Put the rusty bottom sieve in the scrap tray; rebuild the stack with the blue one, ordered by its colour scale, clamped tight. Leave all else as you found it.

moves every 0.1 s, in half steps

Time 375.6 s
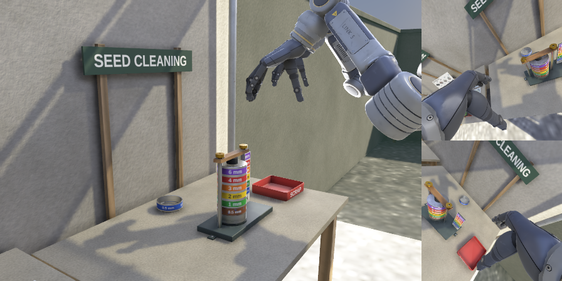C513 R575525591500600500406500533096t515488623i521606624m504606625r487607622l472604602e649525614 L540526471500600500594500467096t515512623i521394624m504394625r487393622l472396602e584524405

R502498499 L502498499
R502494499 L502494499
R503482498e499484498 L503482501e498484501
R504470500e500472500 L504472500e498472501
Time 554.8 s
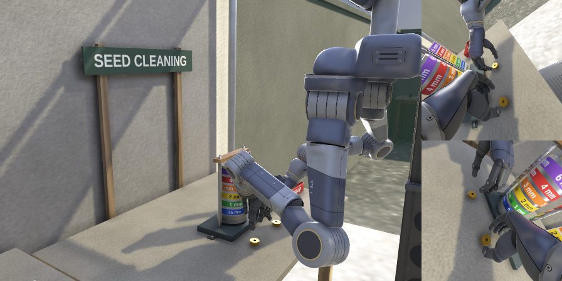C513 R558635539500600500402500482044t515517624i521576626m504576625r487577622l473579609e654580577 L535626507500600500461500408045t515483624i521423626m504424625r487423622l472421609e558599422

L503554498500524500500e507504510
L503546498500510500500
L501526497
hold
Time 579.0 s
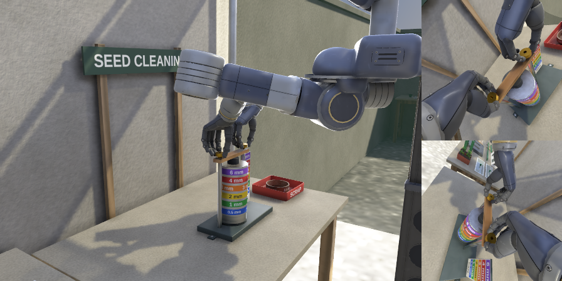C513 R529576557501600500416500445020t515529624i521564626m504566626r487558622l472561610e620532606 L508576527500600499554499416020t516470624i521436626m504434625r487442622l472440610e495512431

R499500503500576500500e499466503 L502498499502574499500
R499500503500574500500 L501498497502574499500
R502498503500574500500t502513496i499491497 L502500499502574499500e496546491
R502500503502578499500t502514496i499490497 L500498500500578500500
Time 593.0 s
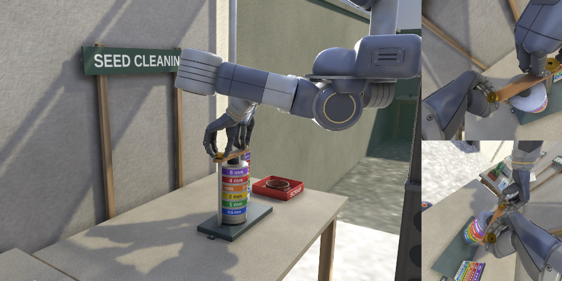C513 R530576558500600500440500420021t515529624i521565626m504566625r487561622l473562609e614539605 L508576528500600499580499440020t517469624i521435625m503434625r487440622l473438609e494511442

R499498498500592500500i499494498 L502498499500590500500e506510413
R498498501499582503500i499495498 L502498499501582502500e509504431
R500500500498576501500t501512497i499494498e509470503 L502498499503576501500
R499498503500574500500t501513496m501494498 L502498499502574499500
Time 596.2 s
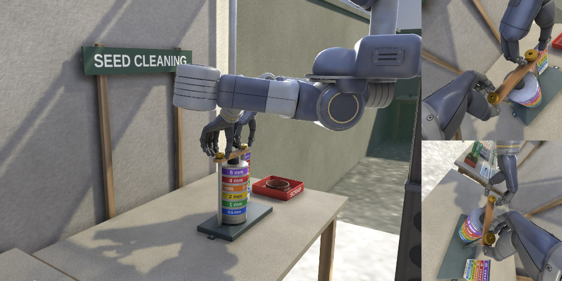C513 R529576558500600500422500438037t515520624i521573625m504573625r487574622l472576609e617535605 L508576528500600500562500422038t515480624i521427625m504426626r487426622l472425609e493518436

R503500501501396502500t500502500i500499500m500498500r500498500l500498500 L500498500500396500500t500498500i500501500m500502500r500502500l500502500e501494618
R502498499501390502500t500506500i500495500m500495500r500495500l500494500 L499498498498390501500t500495500i500504500m500506500r500506500l500506500
R502500499501390502500r500495500 L501500497498390501500t500495500e523472620
R502500499500420500500t500505500i500495500m500495500r500495500l500495500 L503500498498420501500t500495500i500504500m500506500r500506500l500505500e524458581
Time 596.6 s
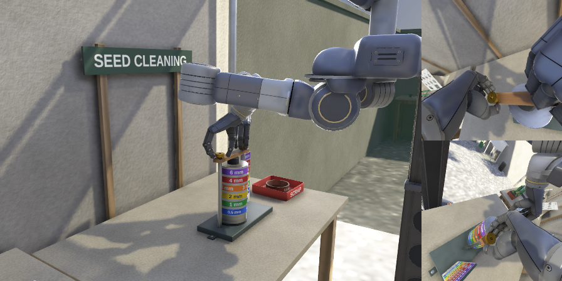C513 R529576558500600499497499400029t515525624i521569625m504569625r487570622l472571609e599539601 L508577528501600501600499497031t515476624i521430625m504431626r487431622l472430609e495515460

R502496499500464500500t500504500i500495500m500495500r500495500l500495500 L502496499498464501500t500496500i500504500m500506500r500506500l500505500
Rt500499500i500495500m500495500r500495500l500495500 Lt499496500i500504500m500501499r500506500l500505500
Ri500498500m500497500r500495500l500495500 Lt499496500i500504500m500500499r500506500l500505500
Rt500507498i499498499m500499499r500495500 Lt500496500i501500500r500506500l500504500
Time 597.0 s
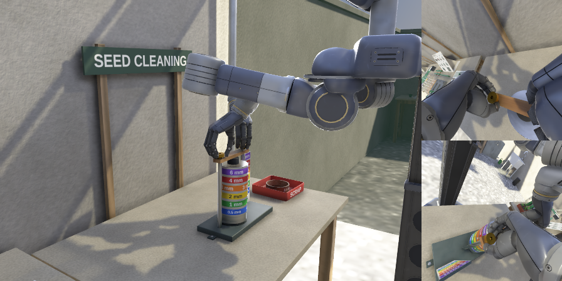C513 R529576558500600499513499401025t515525625i521565626m504565626r487565622l472566609e595538599 L508576528500600500599500513024t515472624i521433625m504432626r487437622l472435609e497512465

Rt501515497i499496499m501499499 Lt500499500i500501500m500502500r500501500l500502500
Rt501519495i499492498m501496498 Lt500493498i500505499m500504499
R504500499t501516496 Lt501488496i499509498m500506498
Rt501516496i500489497m500493498r500499500l500498500 Lt501490497i499507498m500505498
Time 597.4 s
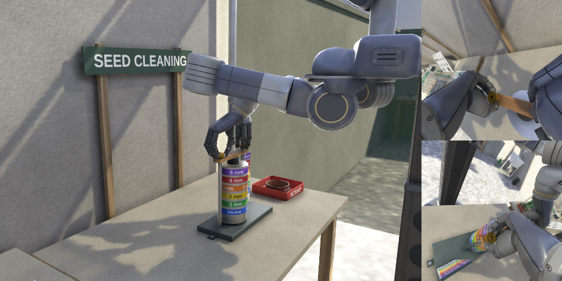C513 R529576558500600499513499401022t515528624i521566625m504566625r487561622l472563609e595538599 L508576528500600500599500513021t515470624i521434626m504433625r487439622l472437609e497512465

Lt501489497i499508498m500506498r500501500l500501500
Ri500490497
Rt501516495
R503500498502512499500 L502498496500512500500
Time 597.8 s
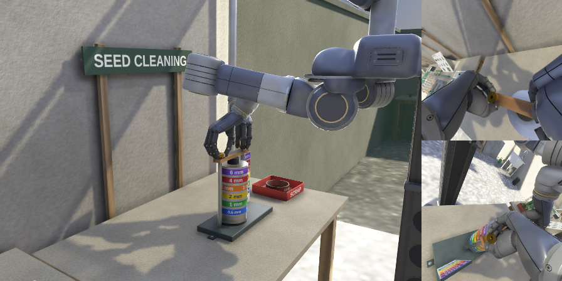C513 R529576558500600499512499401022t515528624i521565625m504565626r487560622l472561609e596538599 L508576528500600500599500512021t515470624i521435625m504433625r487440622l472438609e497512465

R503500498502550499500 L503500498500550500500t501487497i500508498e490490453
R502500496501584502500 L503500498500584500500t501485496i500509498
R501498497501598502500e583510523 L505498497500596500500t500484495i500509497e486496398
R499498498500600500500 L503500498502598499500i499510497m501506498
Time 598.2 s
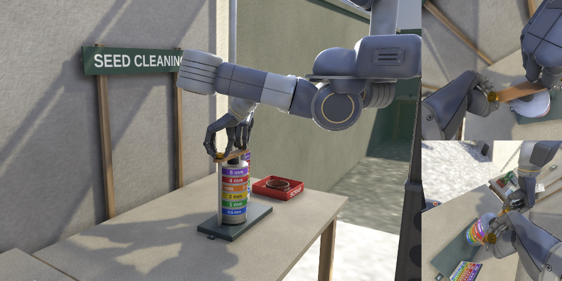C513 R530576558500600500462500408020t514529624i521564625m504566626r487560622l472561609e609540603 L508576528500600499592500462020t516469624i521435626m503433625r487440622l472438609e495511450

R498500501500598500500t503515496i499492498m501492497e569484516 L502500499502598499500e498510390
R498500501501594502500 L502498499502594499500
R499498503501586502500 L502498499501586502500e509506424
R501500502500578500500 L502498499503578501500
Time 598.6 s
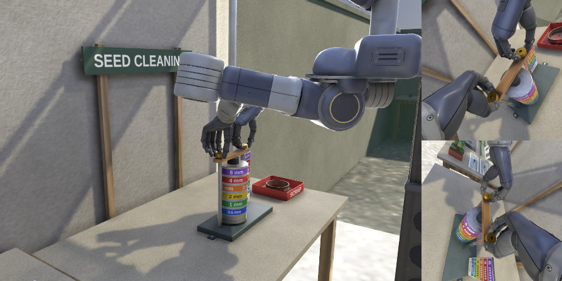C513 R529576557500600500412500453020t516530624i521564625m504566626r487560622l472561609e620535606 L508576527500600499547499412020t516469624i521435625m504433625r487440622l472438609e495513430

R501500502500576500500e499480503 L502498499502574499500
R501500502501574502500 L500498500500574500500
R502500503501574502500 L501500502501574502500e496550493
R502500503500578500500t500513496m500492497 L501498502501578502500e493554507
